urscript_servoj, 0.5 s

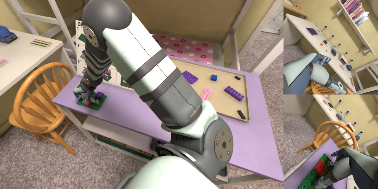R joints 132 -4 -3 104 -17 8 -18, 560 -141 52, 1 0 -100, 92 39 0, 60, tips 13 -10 103, 13 87 104, 5 37 64, -8 34 55. L joints 150 38 -21 142 -67 50 17, 501 261 257, 78 -62 9, -61 -73 31, 81, tips 13 10 103, 18 -89 104, 3 -89 105, -11 -90 102. Torso joints 624. Base. Head -47 53. Camera 104 -53 589, 40 -44 -80, -74 -68 0
servoj([2.3033, -0.0664, -0.0501, 1.8110, -0.2959, 0.1313, -0.3084]) # right
rq_move(66) # right
set_thumb([0.013, -0.010, 0.103]) # right
set_index([0.013, 0.087, 0.104]) # right
set_middle([0.005, 0.037, 0.064]) # right
set_ring([-0.008, 0.034, 0.055]) # right
servoj([2.6187, 0.6715, -0.3645, 2.4731, -1.1715, 0.8651, 0.2951]) # left
rq_move(0) # left
set_thumb([0.013, 0.010, 0.103]) # left
set_index([0.018, -0.089, 0.104]) # left
set_middle([0.003, -0.089, 0.105]) # left
set_ring([-0.011, -0.090, 0.102]) # left
set_torso([0.624])
set_base([0.000, 0.000, 0.0000])
set_head([-0.8274, 0.9277])

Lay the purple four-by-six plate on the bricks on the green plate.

servoj([2.4587, -0.0756, -0.0399, 1.8672, -0.2637, 0.0484, -0.2241]) # right
rq_move(135) # right
set_thumb([0.013, 0.002, 0.099]) # right
set_index([0.013, 0.072, 0.094]) # right
set_middle([0.005, 0.036, 0.063]) # right
servoj([2.6192, 0.6736, -0.3652, 2.4744, -1.1732, 0.8643, 0.2914]) # left
set_base([0.000, 0.000, 0.0003])
set_head([-0.8247, 0.9277])
